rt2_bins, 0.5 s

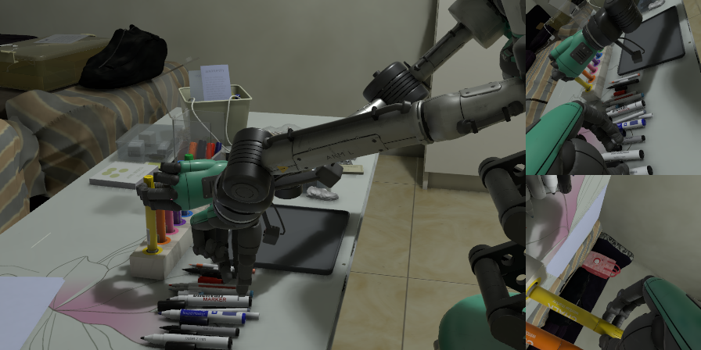R 738 107 602, 90 -43 -12, 43 90 4, 13, tips 15 33 124, 24 60 125, 6 61 125, -10 43 56, -22 42 51. L 558 331 575, 1 0 -100, -45 89 -1, 24, tips 15 -27 125, 24 -66 126, 6 -66 126, -10 -40 66, -22 -39 59. Base. Camera 415 1120 1016, 13 -93 -35, -99 -14 0

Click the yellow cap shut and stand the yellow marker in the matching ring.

0 128 128 119 128 128 128 255 128 128 128 128 128 128 128 128 128 128 128 128 128 128 128 128 128 128 128 128 128 191 128 128 128 128 128 128 128 128 128 128 128 128 128 128 128 128 128 128
